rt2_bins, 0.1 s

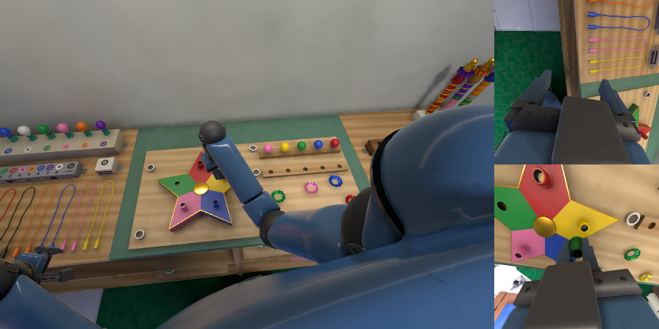R 525 -157 910, 2 0 -100, 0 -100 0, 22. L 438 388 959, 37 18 -91, 78 -59 20, 94. Base. Camera 93 -34 1617, 49 -27 -83, -48 -88 0

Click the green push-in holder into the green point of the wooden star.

0 138 146 128 128 130 129 220 128 128 128 128 128 128 0 128 128 128
